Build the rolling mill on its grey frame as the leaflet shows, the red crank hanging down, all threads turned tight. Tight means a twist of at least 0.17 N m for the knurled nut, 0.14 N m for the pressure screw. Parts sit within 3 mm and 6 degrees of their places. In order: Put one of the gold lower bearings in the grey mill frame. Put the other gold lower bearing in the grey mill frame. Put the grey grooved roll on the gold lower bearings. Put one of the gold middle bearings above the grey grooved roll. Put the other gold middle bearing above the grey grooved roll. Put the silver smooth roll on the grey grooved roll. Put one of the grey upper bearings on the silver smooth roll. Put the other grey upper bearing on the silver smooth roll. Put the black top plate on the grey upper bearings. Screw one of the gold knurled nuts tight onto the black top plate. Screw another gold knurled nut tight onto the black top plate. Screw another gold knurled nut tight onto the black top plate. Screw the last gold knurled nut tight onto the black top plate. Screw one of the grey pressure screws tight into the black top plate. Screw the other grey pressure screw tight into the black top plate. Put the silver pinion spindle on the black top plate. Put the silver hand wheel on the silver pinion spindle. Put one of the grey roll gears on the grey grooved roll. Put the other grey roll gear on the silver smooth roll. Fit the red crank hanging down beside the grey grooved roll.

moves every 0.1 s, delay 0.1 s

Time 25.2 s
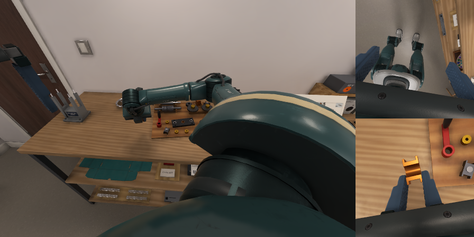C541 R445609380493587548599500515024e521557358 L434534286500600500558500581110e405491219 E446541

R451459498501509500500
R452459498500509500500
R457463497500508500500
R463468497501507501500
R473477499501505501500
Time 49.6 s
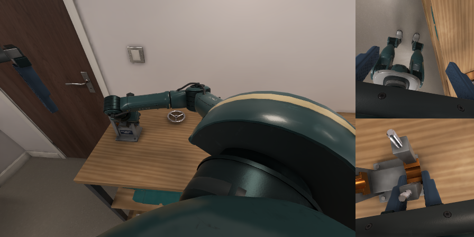C541 R440619379504586550600500493024e513565355 L434534286500600500558500581110e405491219 E446541

R500504500
R500504500
R501504500
R501505500
R501507500
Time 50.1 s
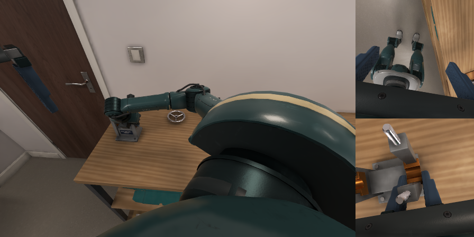C541 R440620379503586551600500493024e513565355 L434534286500600500558500581110e405491219 E446541

R500500500
hold
hold
hold
hold
hold
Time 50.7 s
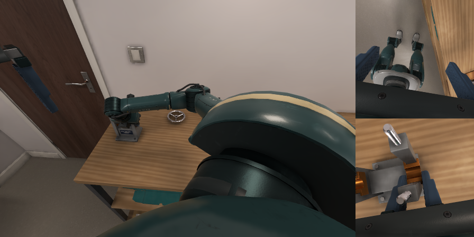C541 R440620379504586550600500493024e513565355 L434534286500600500558500581110e405491219 E446541

R501501500500500500510
hold
R500500500
hold
R500498500
R500493500
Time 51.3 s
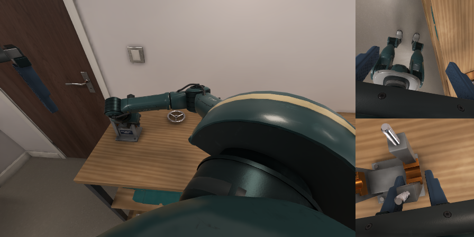C541 R441620379504586550600500493034e513565355 L434534286500600500558500581110e405491219 E446541

R500486500
R500477500
R500468499
R500462499
R500460500
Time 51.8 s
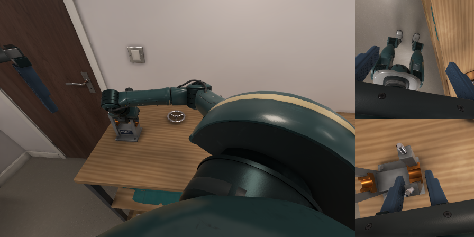C541 R441608379503586550600500493034e514560357 L434534286500600500558500581110e405491219 E446541

R500464500
R500470500
R500479500
R500488500
R499495500
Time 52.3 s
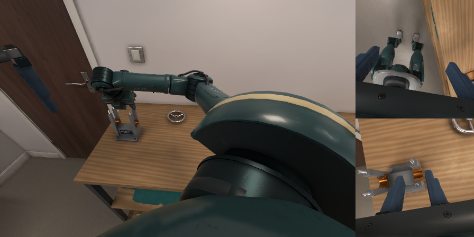C541 R441592379504586550600500493034e513555358 L434534286500600500558500581110e405491219 E446541

hold
R500500500
hold
R503500501499500500503
R508499501498497499500
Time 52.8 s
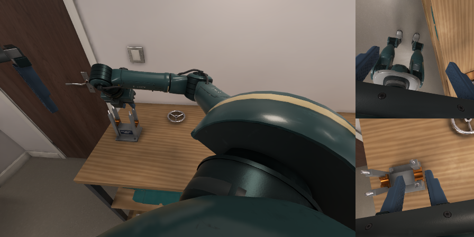C541 R441591379504587550600500493037e513555358 L434534286500600500558500581110e405491219 E446541

R518498502498494497500
R532498504496489495500
R546500505494485493505
R556504506493481491500
R562510506492479491500
